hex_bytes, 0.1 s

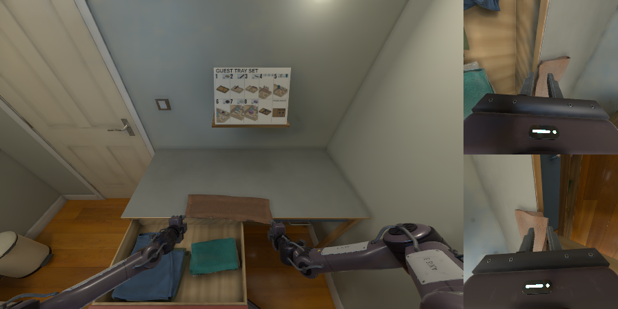R 206 805 328, -3 67 74, 1 75 -67, 26. L -250 806 355, 6 70 72, -9 -71 70, 27. Base. Head 0 43. Camera 1654, 0 68 73, 100 0 0

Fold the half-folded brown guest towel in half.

8218057DE8187EF812B7182A80B7EB844831757B87800800800800800
